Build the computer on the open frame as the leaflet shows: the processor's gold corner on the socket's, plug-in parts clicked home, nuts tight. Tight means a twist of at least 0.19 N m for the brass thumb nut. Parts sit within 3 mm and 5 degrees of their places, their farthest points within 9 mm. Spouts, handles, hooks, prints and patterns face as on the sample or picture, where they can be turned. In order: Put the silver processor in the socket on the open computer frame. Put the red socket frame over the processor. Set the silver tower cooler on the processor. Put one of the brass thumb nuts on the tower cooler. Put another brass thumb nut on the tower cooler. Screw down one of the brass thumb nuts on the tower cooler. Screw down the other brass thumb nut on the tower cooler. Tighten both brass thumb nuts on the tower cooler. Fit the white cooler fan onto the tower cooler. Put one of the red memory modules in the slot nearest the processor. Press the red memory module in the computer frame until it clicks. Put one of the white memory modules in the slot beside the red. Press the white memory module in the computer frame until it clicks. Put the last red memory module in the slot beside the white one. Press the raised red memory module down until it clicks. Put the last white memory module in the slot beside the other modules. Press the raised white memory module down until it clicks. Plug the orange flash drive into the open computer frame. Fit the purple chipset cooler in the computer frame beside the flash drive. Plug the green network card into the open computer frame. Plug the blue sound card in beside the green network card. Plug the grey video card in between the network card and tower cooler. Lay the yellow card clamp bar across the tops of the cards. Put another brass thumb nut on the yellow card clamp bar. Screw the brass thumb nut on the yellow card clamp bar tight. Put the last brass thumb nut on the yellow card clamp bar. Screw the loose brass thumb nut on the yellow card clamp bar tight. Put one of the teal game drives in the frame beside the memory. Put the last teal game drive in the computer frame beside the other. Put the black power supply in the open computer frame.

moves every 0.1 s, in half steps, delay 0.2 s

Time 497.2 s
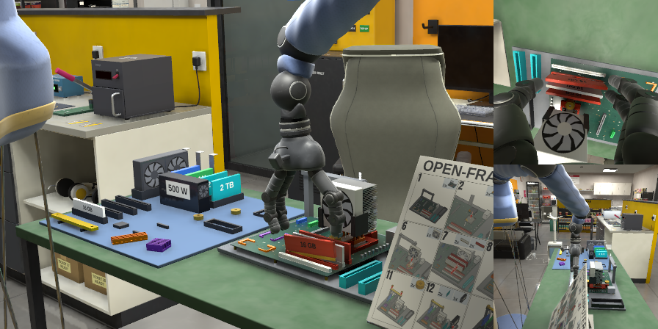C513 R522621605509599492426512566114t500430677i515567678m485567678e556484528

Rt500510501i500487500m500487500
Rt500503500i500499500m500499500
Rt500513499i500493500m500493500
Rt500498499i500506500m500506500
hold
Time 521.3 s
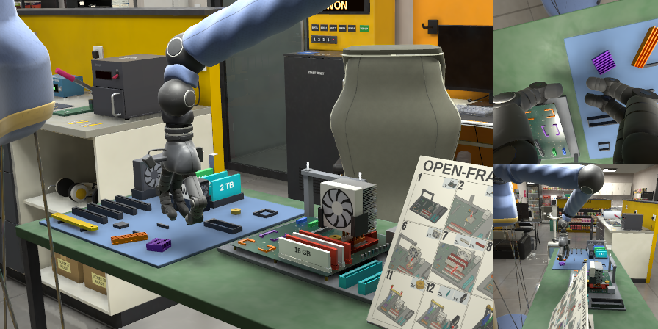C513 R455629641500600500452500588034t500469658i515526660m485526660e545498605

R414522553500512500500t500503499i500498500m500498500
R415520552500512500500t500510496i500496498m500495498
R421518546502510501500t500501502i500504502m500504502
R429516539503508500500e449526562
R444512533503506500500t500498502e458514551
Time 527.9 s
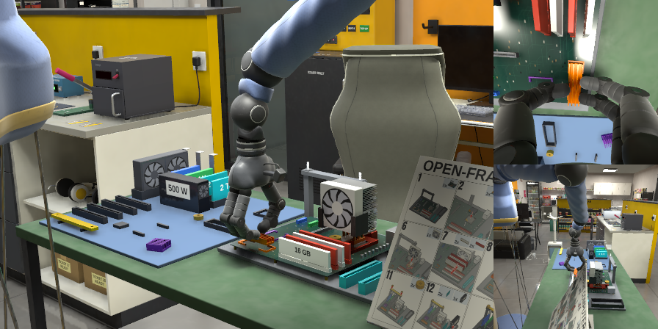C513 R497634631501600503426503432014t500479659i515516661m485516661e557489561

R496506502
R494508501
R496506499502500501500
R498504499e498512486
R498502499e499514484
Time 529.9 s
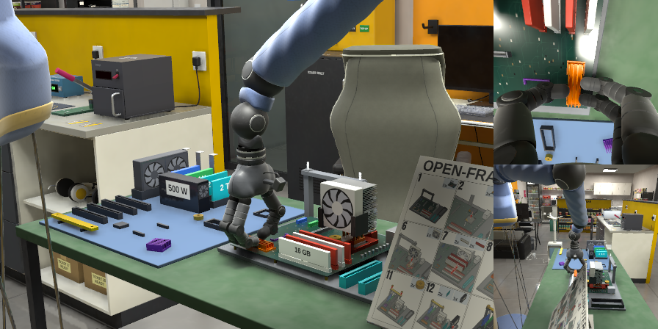C513 R497638631501600504426503432015t500479657i515516658m485516658e556493561

R498486496
R497486498
Ri500486493
hold
hold
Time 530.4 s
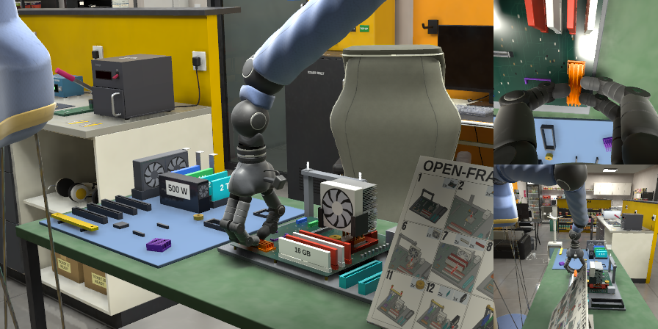C513 R497638631501600503426503432014t500480660i515516661m485516661e556493560

Rt500508495i500493496m500493496
Rt500500499i500501500m500501500
Rt500499500i500502500m500502500
Rt500497500i500504500m500504500
Rt500494500i500507500m500507500
Rt500495499i500507499m500507499
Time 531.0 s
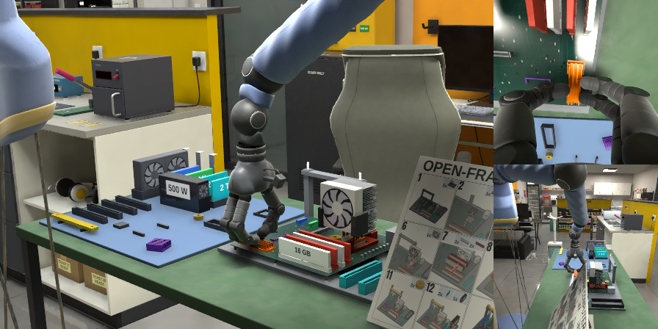C513 R497637631501600503426503432015t500479660i515517661m485517661e557492560

hold
Rt500500499
hold
hold
R497482498500498500500
R493458500
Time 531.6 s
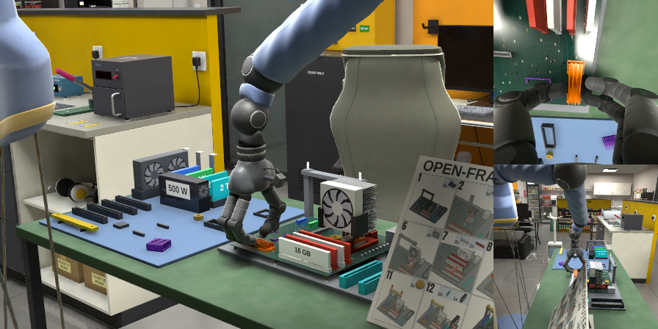C513 R497637631501600503426503432027t500474659i515524660m485524660e557492560

R472444504500494500500
R436450510498488499500e498488543
R407468516498482499500t500492500i500508500m500508500e492498581
R393486520498478499500t500490501i500510500m500510500e486508604
R390498521497476500500t500492500
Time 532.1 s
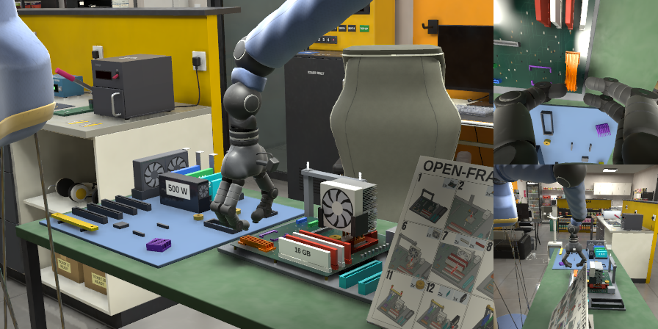C513 R488627632501600503431503428028t500474658i515525660m485525660e556490568

R390500521497476500500t500496500
R394504526497478500500
R396510530497478500500e456526624
R402518532499478502500e450526615
R410526531500480500500e451532600
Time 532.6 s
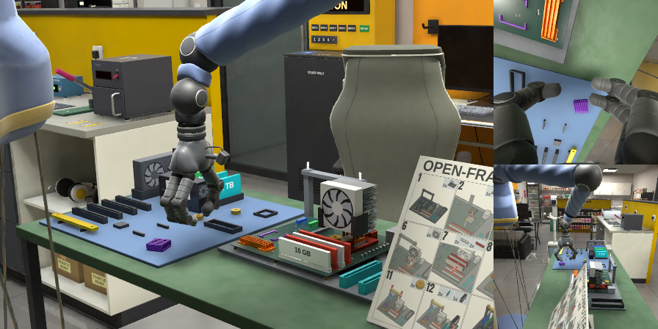C513 R463627638501600502446502416047t500465659i515534660m485534660e550495594

R433534523500486500500e459536569
R459538512500490500500
R480530503
R493514500
R496502499
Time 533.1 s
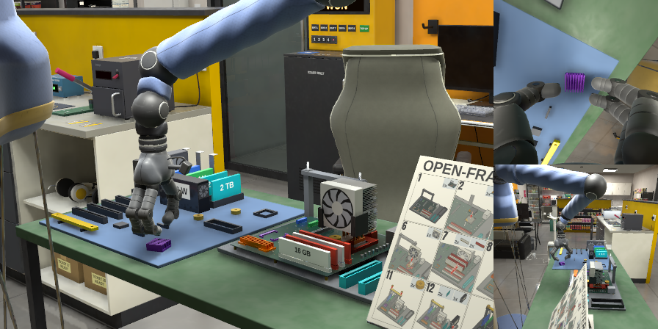C513 R444636645501600501460501408047t500464659i515534660m485534660e537504619

hold
hold
R498508503
R498518503499500502500
R499520502
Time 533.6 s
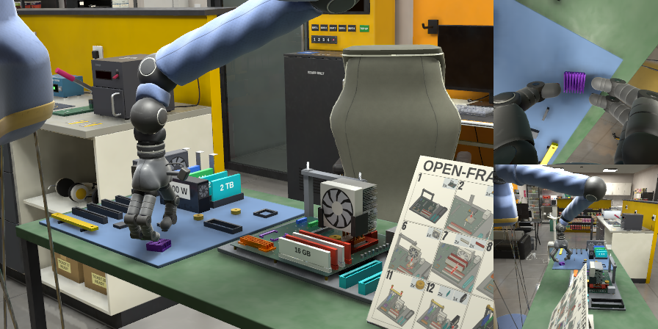C513 R443637645500600501460501408047t500464659i515534660m485534660e537505620

R500514500
R497508498
R496504499
hold
hold
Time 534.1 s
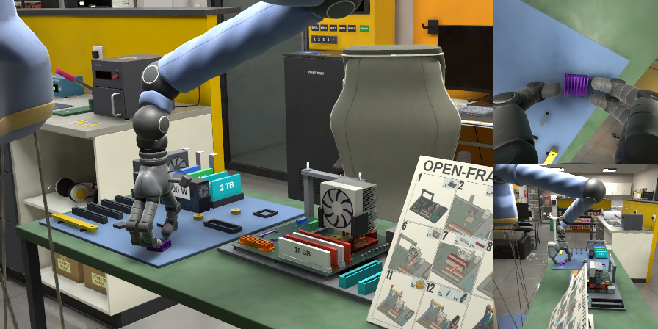C513 R443641646499600500460500408047t500464659i515534660m485534660e536507619

R498498499t500503500i500496500m500496500
Rt500504500i500495500m500495500
Ri500495500m500495500
Rt500506500i500495500m500495500
Ri500495500m500495500
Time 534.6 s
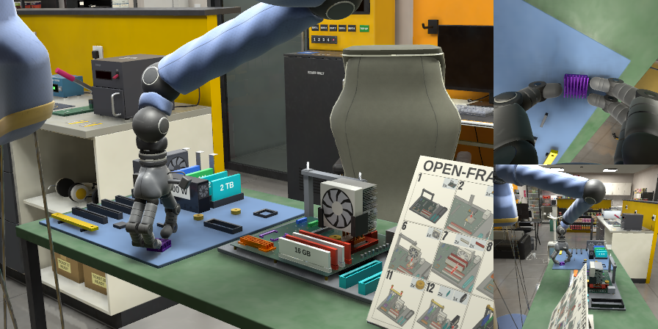C513 R443642646499600500460500408041t500467659i515531660m485531660e536508619

Rt500504500i500495500m500495500
Rt500498500i500500501m500499500
Rt500501499i500498499m500498499
hold
R498496499t500503499i500497499m500497499
R498490499
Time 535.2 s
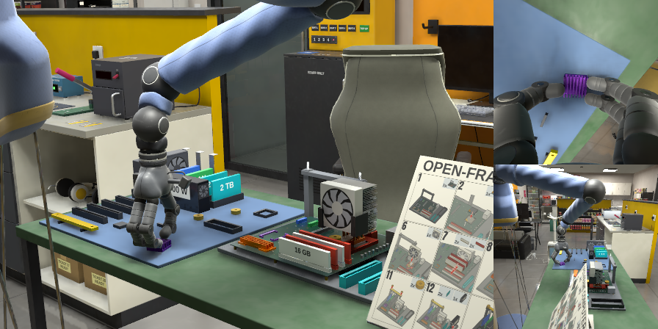C513 R443642646499600500460500408033t500471659i515526660m485526660e536508619

R498486499m500497499
R496482499t500504498i500497499m500497499
R496476499t500505498m500496499
R497474498i500496499
R498482499t500506498m500495499
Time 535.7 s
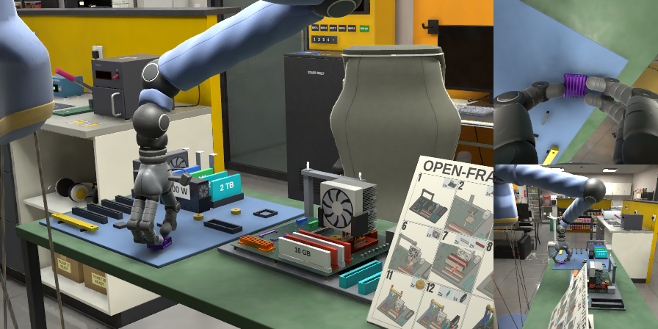C513 R443639646499600500460500408032t500471659i515526660m485525660e537506619

hold
R497496500t500507497i500494498m500494498
hold
R498492499t500508496i500493497m500493497
R508476499501504498500e511478488
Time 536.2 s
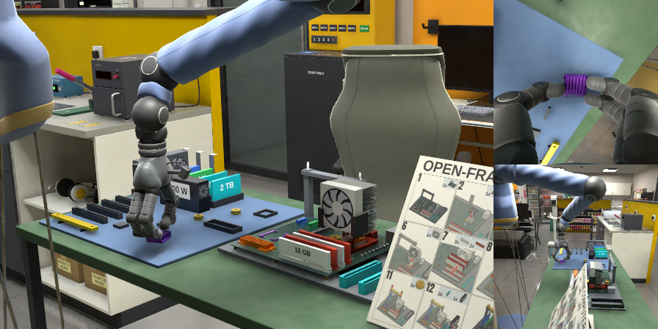C513 R443636646499600500460500408032t500471659i515526660m485525661e537505619

R523458499501506498500t500509496i500492497m500492497e521462475
R549452501500510500500
R573458502499514502500t500510495m500491496
R590466502499516502500
R598474505498518499500t500511495i500491496m500490496e544462406
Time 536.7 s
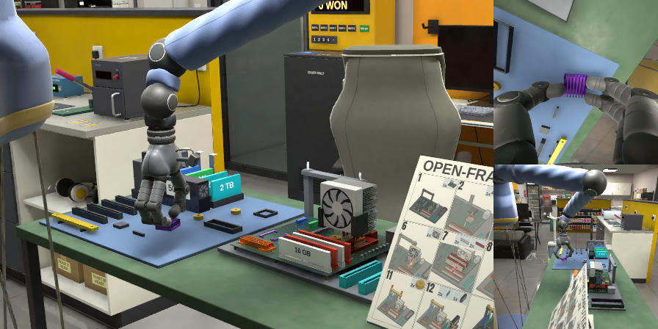C513 R453628647499600501454500411031t500471659i515525660m485525661e544496609

R599480503498518499500e535470409
R598484502498518499500t500512494i500490496e536474404
R596490498500518500500e527484406
R598496495501520498500t500513494i500489496m500489495e522484412
R601502495501520498500
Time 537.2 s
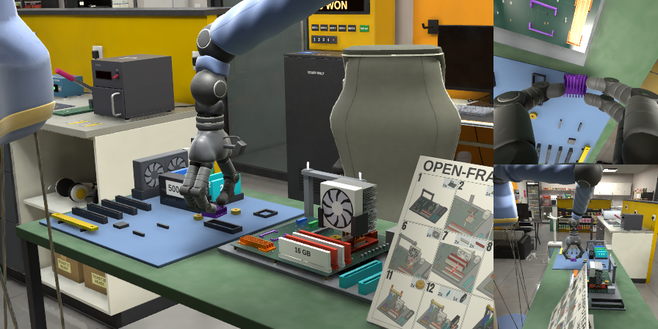C513 R479623647499600500440499420031t500471659i515525660m485525661e553489585

R596508494501516498500t500514493i500489495m500488495
R584518494500514500500
R569528494498512499500
R544534498500510497500
R521534498501506498500
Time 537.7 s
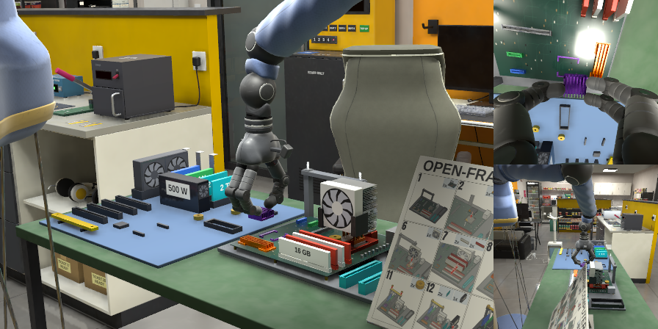C513 R504628646498600500429499430031t500471659i515525661m485525661e556488568

R506522499e500504500
hold
hold
hold
R497502498t500516492i500488495m500487494
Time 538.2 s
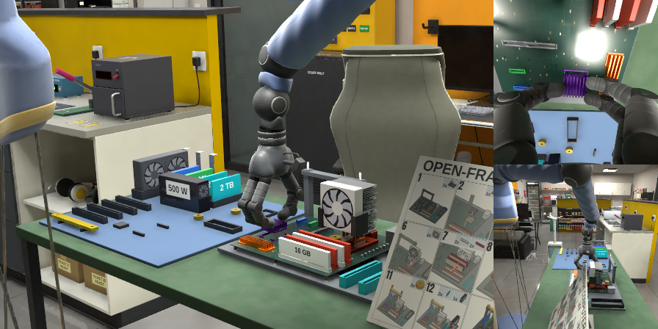C513 R507633646499600500427499432031t500471659i515525661m485525661e556489568

R496508499t500517491i500487494
R496508499
R497506500m500486493
R498504499
R498504499
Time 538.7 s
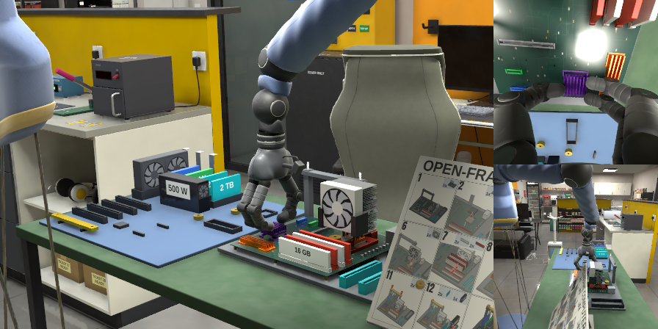C513 R507635646499600500427499432031t500471659i515525661m485525661e556490569

R498504499
R497504500
R496506499
R496508499
R496512499
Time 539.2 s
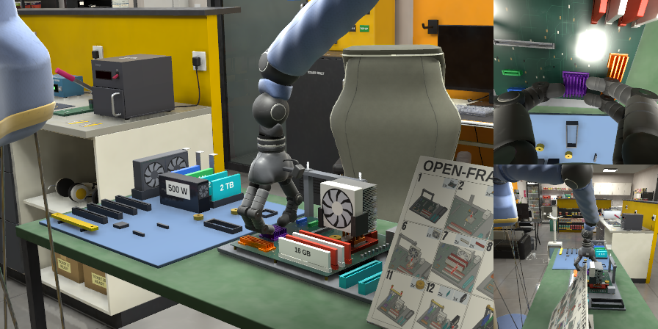C513 R507637646499600500427499432031t500471659i515525660m485525661e556491570

R497516498
R497520498
R496524499
R496526499
R496530499
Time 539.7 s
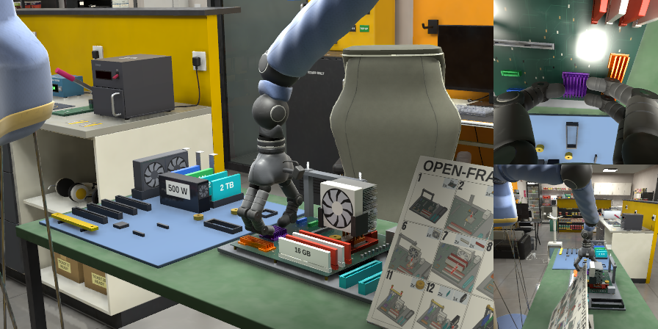C513 R507637646499600500427500432032t500471658i515526659m485526659e556492570

hold
R496526499
R496518499t500517495m500486497
R496506499
R496496499
R496488499
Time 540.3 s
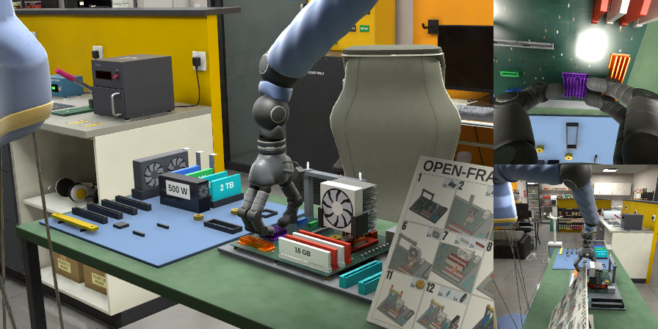C513 R507637646499600500427499432032t500471657i515526659m485526659e556492570

R494488498
R494488498t500516491i500485493m500485493
hold
R496490499
Rt500513493i500489495m500489495
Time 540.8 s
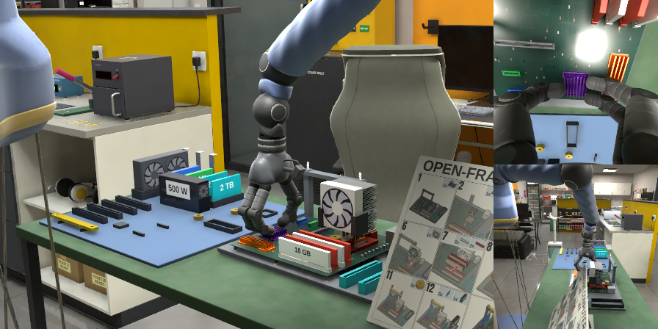C513 R507637646499600500427499432031t500472660i515526661m485525661e556492569

Rt500504498i500496499m500496499
Rt500499500i500501500m500501500
Rt500498500i500503500m500503500
Rt500496500i500504500m500504500
Rt500493499i500507499m500508499
Rt500495499m500506499
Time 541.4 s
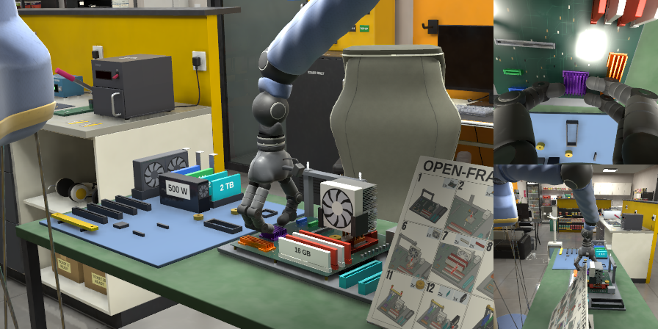C513 R507636646499600500427499432034t500470660i515527661m485527661e556491569

Rt500498499
R497494500500502500500m500501500
R496470502500504500500
R491446508500508500500e501476498
R476434532500516500500
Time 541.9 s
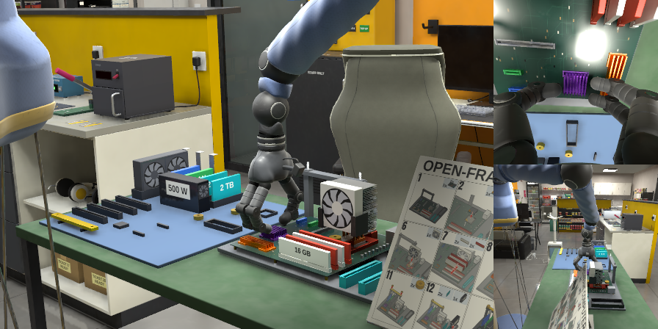C513 R507636646499600500427499432045t500465659i515533660m485533661e556491569

R457438558498526499500t500502500i500496500m500495500
R446452577498534499500t500510500i500488500m500488500
R443468584498536499500t500512500
R446478584500538500500t500507498i500497499m500496498
R448482581500538500500t500499500i500497500m500497500e475500588
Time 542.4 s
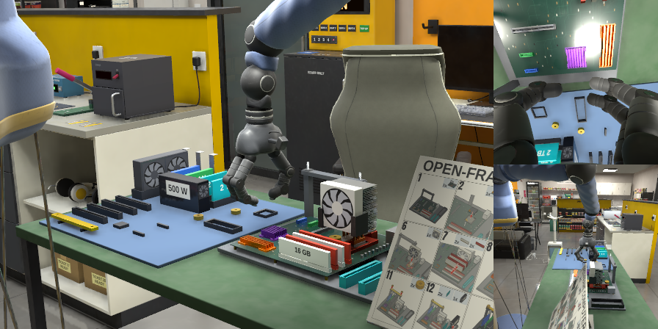C513 R498621659499600500414499449032t500471659i515526660m485526661e553487583

R449484576500538500500t500499500m500498500
R453486577500538500500t500501500i500497500
R459490576500538500500t500502499i500498499m500498499
R463494577500538500500t500511495i500491496m500491496
R466500580500538500500t500502500i500499500m500499500
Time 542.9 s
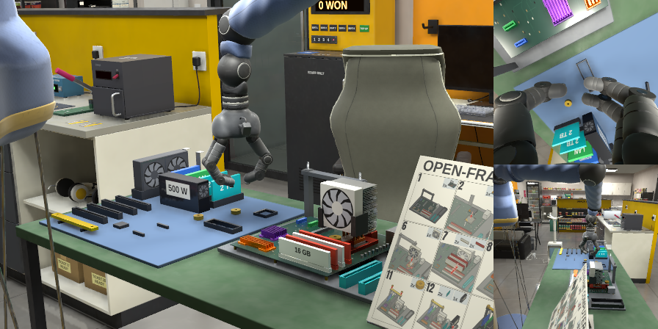C513 R486618680499600500402499482023t500475658i515521660m485521660e546487605

R469504579501538498500t500504499i500497499m500497499e465512568
R469504579501538498500t500497503i500504502m500504502
R468502581501538498500
R466504580500538500500
R468506581502536501500
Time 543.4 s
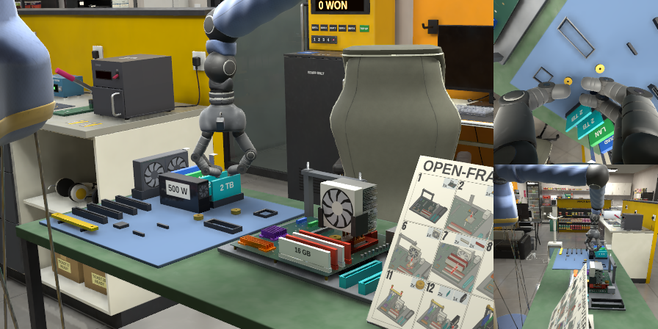C513 R478619702499600500401499517016t500480658i515518659m485518659e536491624

R466506584503536500500
R464506586501538498500e446520567
R462504592501538498500e438514574
R461504593501536498500
R462506589501532498500
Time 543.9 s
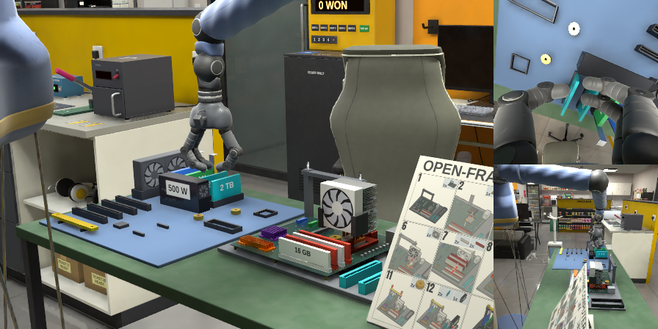C513 R470621724499600500413499549019t500478659i515520660m485520660e522495642

R466504580503528500500
R473504564503522500500
R480502550503516500500
R487500528
R494498508501502498500
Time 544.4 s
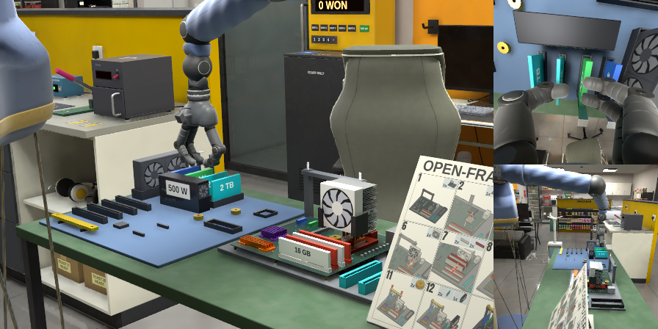C513 R462623744499600500428499569019t500478659i515520660m485520660e510499654

hold
hold
hold
hold
R496508499
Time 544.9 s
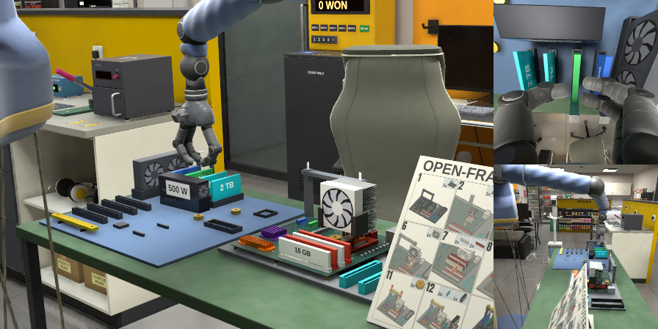C513 R461623748499600500430499571019t500478659i515520660m485520660e507500657

R494518498501500498500
R495520496
R495514496
R497508498
R497504498
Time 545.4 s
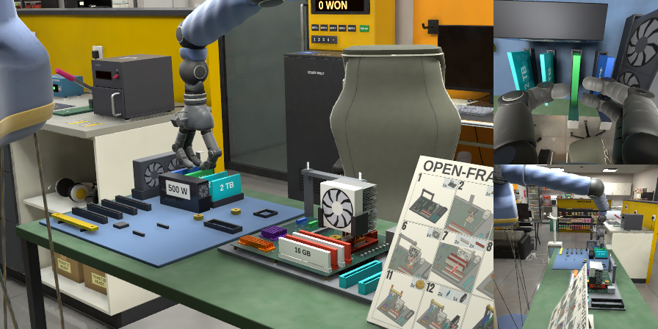C513 R461627748500600501430499571019t500478659i515520660m485520660e506503657

hold
Rt500506500i500496500m500496500
Ri500495500m500495500
Rt500506500m500495500
Rt500504500i500495500m500495500
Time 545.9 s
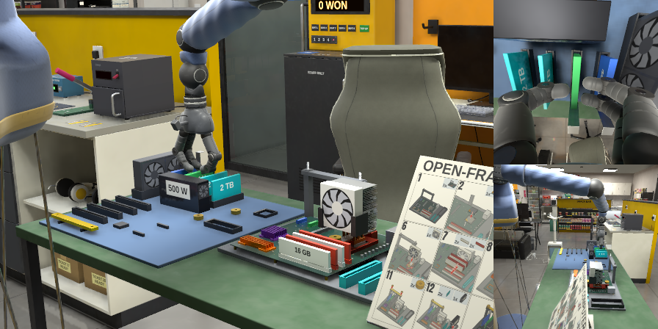C513 R461628748500600501430499571015t500481659i515519660m485518660e506503657

Rt500503500i500495500m500495500
Rt500503500i500495500m500495500
Rt500499499i500499500m500499500
Rt500504497i500497498m500496498
Rt500509493i500493495m500493495
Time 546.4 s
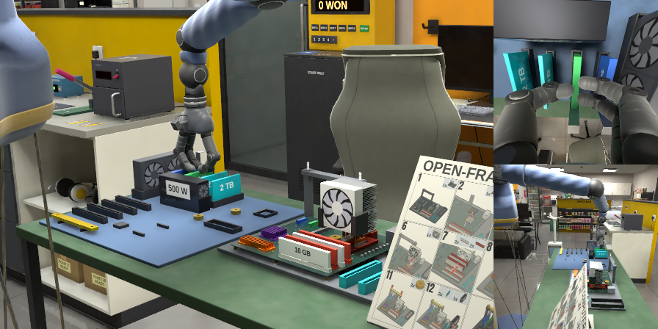C513 R461628748500600501430499571005t500485659i515513660m485512661e506503657

Rt500513491i500491494m500490494
Rt500513492
R498492499t500514492i500490495m500489494
R498484499
R498472499e498482506
R497464498e499482504
R497456498e501480506
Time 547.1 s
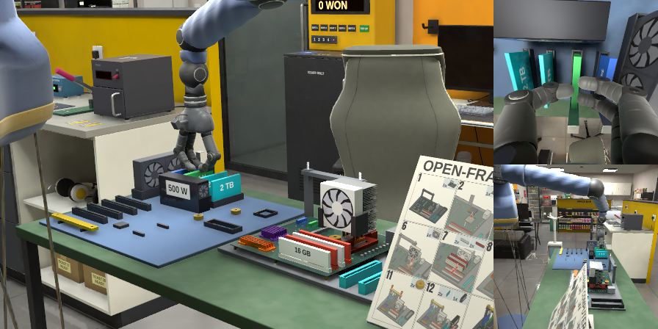C513 R461627748500600501430499571004t500486659i515513660m485513661e506503657

R497454498
R498466499
hold
hold
R497498500498500499500
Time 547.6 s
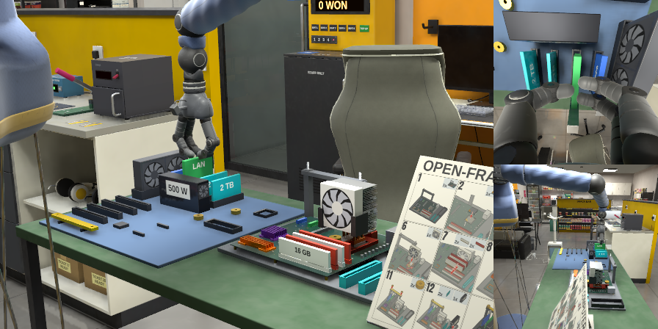C513 R461617747500600501430499571004t500486659i515513660m485513661e508496656

hold
hold
hold
hold
hold
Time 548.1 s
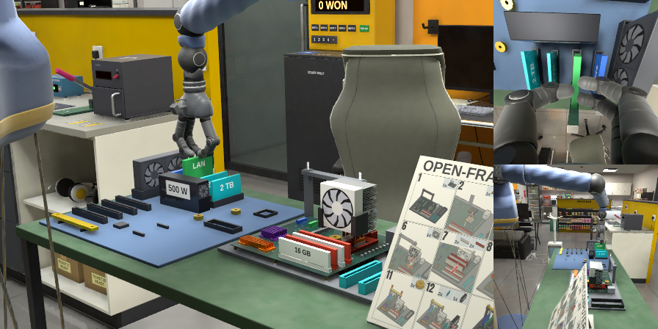C513 R461618748500600500430500571004t500486659i515513660m485513661e507496657

R498496496
hold
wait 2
R501470496e503480500
R508444486e511444498
R525432466e528412486
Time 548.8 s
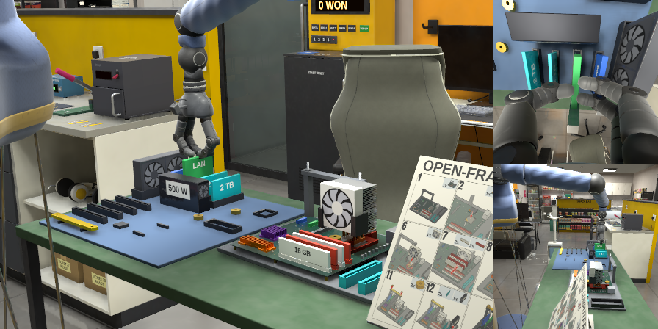C513 R461617747500600500430500571004t500486659i515513660m485513661e508496657

R541440441e547424463
R557456425
R563476417497500500500
R565494411
R561498413497502498500
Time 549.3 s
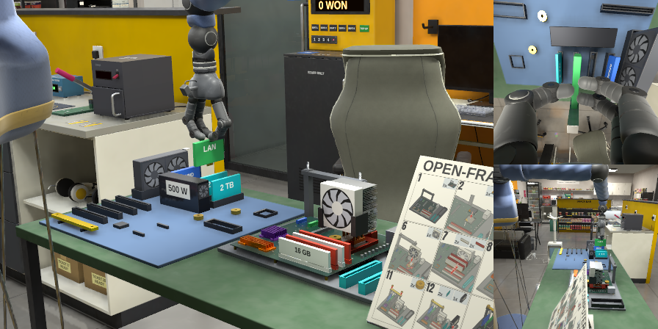C513 R473604732501600501430500571004t500486659i515513660m485513661e522479644

R555502409e555494429
R549504407e555494426
R544506403e553502422
R539508400
R537512396497502498500
